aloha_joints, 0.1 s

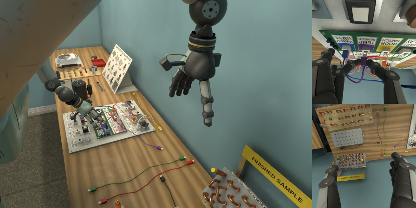R joints 141 20 -127 94 -72 46 65, 540 -147 522, 0 0 -100, 0 100 0, 126, tips 0 -75 145, 23 74 147, 0 74 147, -23 74 147. L joints 73 92 -145 112 23 -19 -9, 358 493 82, 64 1 -77, -2 100 0, 9, tips 0 14 144, 23 -77 145, 0 -13 146, -23 -77 145. Torso joints 927. Base. Camera 262 -539 807, 34 78 -53, 92 -38 5
[1.266, 1.602, -2.523, 1.950, 0.408, -0.334, -0.150, 0.07, 0.000, 0.014, 0.144, 0.023, -0.077, 0.145, 0.000, -0.013, 0.146, -0.023, -0.077, 0.145, 2.456, 0.349, -2.222, 1.634, -1.251, 0.796, 1.138, 1.00, 0.000, -0.075, 0.145, 0.023, 0.074, 0.147, 0.000, 0.074, 0.147, -0.023, 0.074, 0.147, 0.927, 0.000, 0.000, 0.000]

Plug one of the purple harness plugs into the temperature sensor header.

[1.304, 1.599, -2.465, 1.926, 0.211, -0.322, -0.066, 0.00, 0.000, -0.009, 0.132, 0.023, -0.078, 0.145, 0.000, 0.021, 0.125, -0.023, -0.078, 0.145, 2.456, 0.348, -2.223, 1.633, -1.251, 0.796, 1.137, 1.00, 0.000, -0.075, 0.145, 0.023, 0.074, 0.147, 0.000, 0.074, 0.147, -0.023, 0.074, 0.147, 0.927, 0.000, 0.000, 0.000]
